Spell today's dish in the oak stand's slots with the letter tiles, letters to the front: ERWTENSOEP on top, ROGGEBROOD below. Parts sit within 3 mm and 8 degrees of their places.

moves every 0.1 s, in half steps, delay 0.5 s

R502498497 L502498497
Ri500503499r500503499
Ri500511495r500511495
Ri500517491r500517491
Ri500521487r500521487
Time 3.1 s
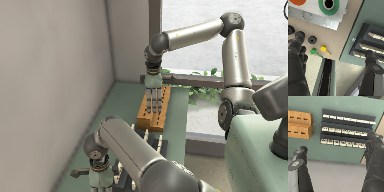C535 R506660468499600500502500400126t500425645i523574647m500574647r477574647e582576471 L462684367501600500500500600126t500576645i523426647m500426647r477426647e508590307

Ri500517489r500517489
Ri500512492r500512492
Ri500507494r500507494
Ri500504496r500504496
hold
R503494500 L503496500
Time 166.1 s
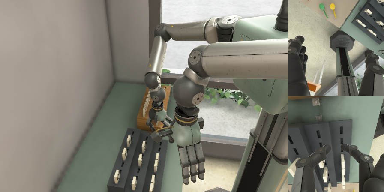C535 R511720482499600500598501480021t500480645i523602629m500518647r477602629e523608543 L524637366501600501470500595126t500576645i523426647m500426647r477426647e582538325

R489508396
R489508393
R487510397
R490512407500500500500
R493516418
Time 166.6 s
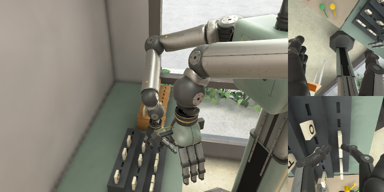C535 R507723450499600500598501480021t500480645i523602629m500518647r477602629e511614516 L524637365500600501470500595126t500576645i523426647m500426647r477426647e582537324

R495518444
R497518470
R498510491
hold
hold
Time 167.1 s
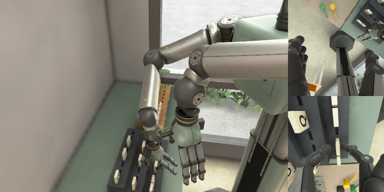C535 R504726425500600501598500480021t500480645i523602629m500518647r477602629e509620489 L524637365500600501470500595126t500576645i523426647m500426647r477426647e582537324

hold
hold
hold
R502500503
R502500506
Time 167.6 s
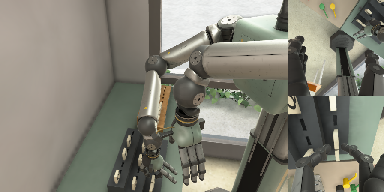C535 R503730416500600500598500480021t500480645i523602629m500518647r477602629e511622480 L524637365500600501470499595126t500576645i523426647m500426647r477426647e582537324

hold
hold
hold
R503510500e501500492
R502522499t500501500m500498500
R502528499t500505500m500495500
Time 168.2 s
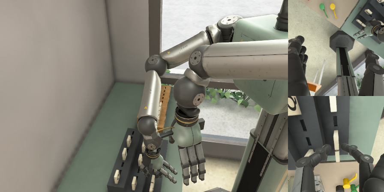C535 R503730417500600500598500480021t500480645i523602629m500518647r477602629e511622480 L524637365500600501470499595126t500576645i523426647m500426647r477426647e582537324

R503526500
R504520502t500505500m500495500
R501512502t500505500m500495500
Rt500505500m500495500
Rt500501500m500499500
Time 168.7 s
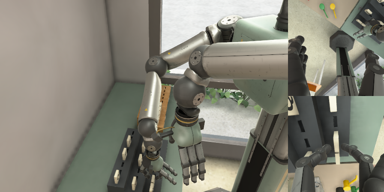C535 R503733416500600500598500480020t500480645i523602629m500518647r477602629e511623479 L524637365500600501470499595126t500576645i523426647m500426647r477426647e582538324

Rt500505498i500498502m500491496r500498502
R502498503t500510495i500496504m500482491r500495505
R502486503t500514493i500494505m500478488r500494505
R501466502i500494505m500479489r500494505
R500438500i500494505m500478490r500494505
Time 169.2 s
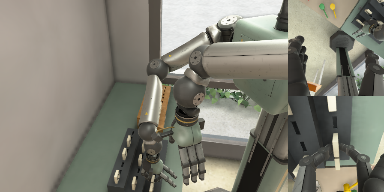C535 R503737416500600500598500480009t500486645i523602629m500513647r477602629e513626478 L524637365500600501470499595126t500576645i523426647m500426647r477426647e582537324

R501418502t500513494i500494505r500493505
R502410509i500493505r500493505
R504412519
R505426546m500478489r500494503e481444547
R509446576i500496503e483442568
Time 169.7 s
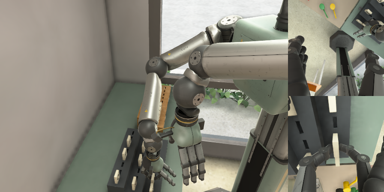C535 R504732416500600500598500480006t500487644i523597634m500511646r477596635e512624479 L524637365501600501470499595126t500576645i523426647m500426647r477426647e582538324

R515466596i500495503r500496502e493460588
R518482607i500496502r500494503e505478599
R517490615500500497500i500500499r500494503
R517492612i500499500
R518492614i500496502r500496502
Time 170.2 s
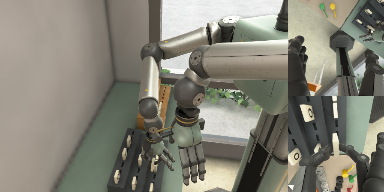C535 R504711423499600500598501480006t500487644i523589640m500511646r477587641e507611488 L524637365501600501470499595126t500576645i523426647m500426647r477426647e582538324

R516492611i500494503
R516492611
R516492611
R518492610i500497501
R519492611
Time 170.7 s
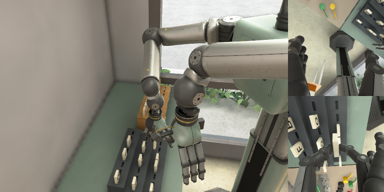C535 R508707450500600500598500480006t500487644i523585642m500511646r477580644e509604516 L524637366501600501470499595126t500576645i523426647m500426647r477426647e582537324

R519492611
R519492611
R518492610
R516492608
R518490610
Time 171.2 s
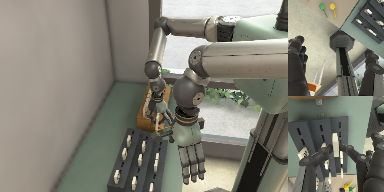C535 R512705483500600500598500480006t500487644i523579645m500511646r477578645e523600545 L524637366501600501470499595126t500576645i523426647m500426647r477426647e582538324

R518490610
R516492608
R516492608
R516492608e576488518
R518496610e568492514
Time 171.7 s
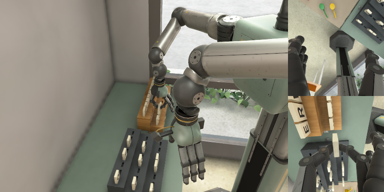C535 R516703514500600500598500480006t500487644i523577645m500511646r477578645e548595567 L524637366501600501470500595126t500576645i523426647m500426647r477426647e582538324

R517506605e548494511
R516520591500500500500e524496505
R512542566e498502501
R506562538e472508493
R505576516502500499500e454516489
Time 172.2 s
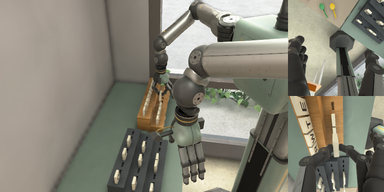C535 R520701542500600500598501480006t500487644i523577645m500511646r477578645e572590576 L524637366501600501470500595126t500576645i523426647m500426647r477426647e582538324

R502578503
R502560499
R504540499
R504518499
hold
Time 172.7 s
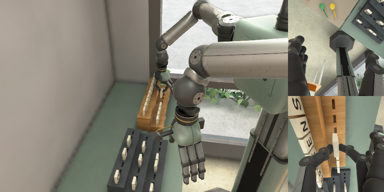C535 R522711563500600500598500480006t500487644i523577645m500511646r477578645e577590577 L524637366500600501470500595126t500576645i523426647m500426647r477426647e582538324

R503496498
hold
hold
hold
R500496497
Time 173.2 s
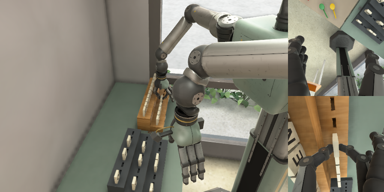C535 R522726564501600500598499480006t500487644i523577645m500511646r477578645e567594575 L524637366500600501470500595126t500576645i523426647m500426647r477426647e582538324

R502496496
hold
R503498498
hold
hold
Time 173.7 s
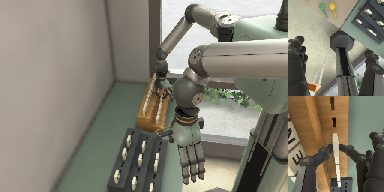C535 R523726564500600500598500480006t500487644i523577645m500511646r477578645e567594575 L524637366501600501470500595126t500576645i523426647m500426647r477426647e582538324

R502506496
R501514494
R502516496
R502514499
R503512500
R503512500
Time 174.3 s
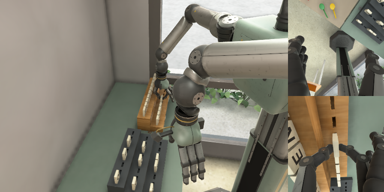C535 R522726563500600500598500480006t500487644i523577645m500511646r477578645e567594575 L524637366501600501470500595126t500576645i523426647m500426647r477426647e582538324

R503510498
R503508498
hold
hold
hold
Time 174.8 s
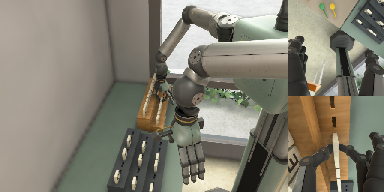C535 R522730563501600500598499480006t500487644i523577645m500511646r477578645e563595573 L524637366501600501470500595126t500576645i523426647m500426647r477426647e582538324

Rt500510496m500483492
Rt500503499m500494498
Rt500499500m500501500
hold
Rt500499500
R503498500t500499500m500500499
Rt500497500m500502500
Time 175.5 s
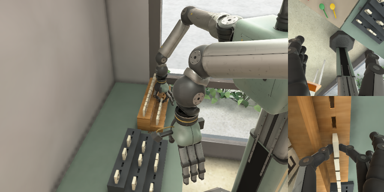C535 R522732563500600500598500480007t500487644i523577645m500512646r477578645e562596573 L524637366501600501470500595126t500576645i523426647m500426647r477426647e582538324

hold
Rt500497500m500502500
R502498499t500497500m500501500
hold
hold
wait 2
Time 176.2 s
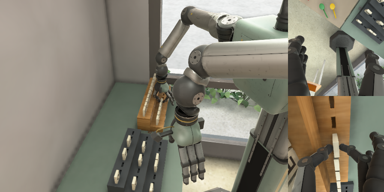C535 R522732563500600500598500480012t500485644i523577645m500514646r477578645e562596573 L524637366501600501470500595126t500576645i523426647m500426647r477426647e582538324

Rt500497500
R502498499
R502496499t500495501i500502499m500502500r500502499
R502484499t500494501i500512494m500503500r500513493
R500468497t500493501i500517491r500514492
R501448494t500497501i500516490r500514492
R500432490t500501500i500513491r500513491
R491430472t500502500i500510492r500511491
R478440451t500502500r500508493
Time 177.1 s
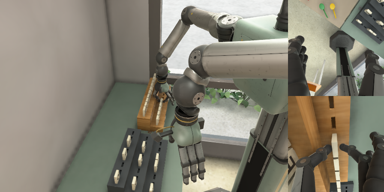C535 R523731563500600500598500480017t500482644i523578645m500516646r477578645e562596573 L524637366501600501470500595126t500576645i523426647m500426647r477426647e582538325

R463458431
R455474414
R449482406500500500500i500501499
R449488403
R452490403
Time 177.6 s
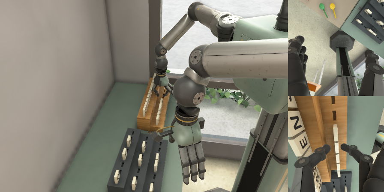C535 R521716559500600500598500480022t500479645i523600632m500518646r477599632e571592576 L524637366500600501470500595126t500576645i523426647m500426647r477426647e582538324

R455490404
R456490405
R453490405
R449490403
R449490403
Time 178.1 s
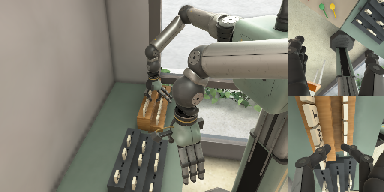C535 R507710535500600500598500480021t500479645i523602629m500518646r477602629e558594572 L524637366501600501470500595126t500576645i523426647m500426647r477426647e582538325

R453490405501500502500e425504431
R453490405e429504426
R452488406
R455490407
R453496405
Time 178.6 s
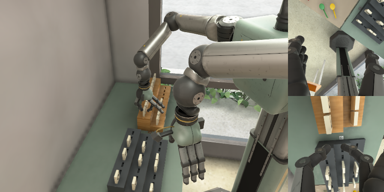C535 R494708509501600500598499480021t500479645i523602629m500518646r477602629e537599559 L524637366500600501470500595126t500576645i523426647m500426647r477426647e582538324

R455506411
R465522427
R476534448
R490536473
R498528491
